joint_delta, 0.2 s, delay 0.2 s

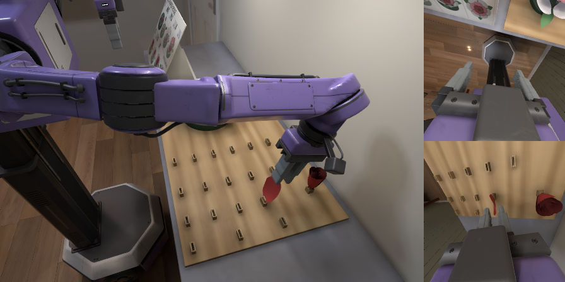R joints 98 39 60 39 -25 -121 -50, 580 -452 115, -30 1 -95, 95 -4 -30, 19. L joints 160 40 58 139 -16 -84 99, 270 107 258, 0 0 -100, 0 -100 0, 94. Torso joints 761. Base. Camera 332 -716 557, 21 68 -71, 95 -30 -1

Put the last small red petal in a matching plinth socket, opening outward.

R492525490552466560488492 L500501500500500500500500 B500500500
